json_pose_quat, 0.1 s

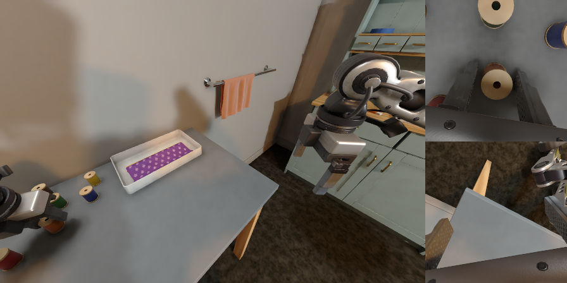R 330 -275 162, 0 0 -100, -97 23 0, 108. L 356 387 36, 27 6 -96, 23 -97 0, 43. Base. Camera 126 -12 422, 79 -11 -60, -14 -99 0
{"right": {"position": [0.330, -0.275, 0.162], "rotation": [0.002, 0.622, -0.783, -0.001], "gripper": 0.108}, "left": {"position": [0.356, 0.387, 0.036], "rotation": [0.017, -0.984, -0.116, -0.138], "gripper": 0.043}, "base": [0.000, 0.000, 0.000]}

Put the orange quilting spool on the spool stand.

{"left": {"position": [0.356, 0.386, 0.031]}}
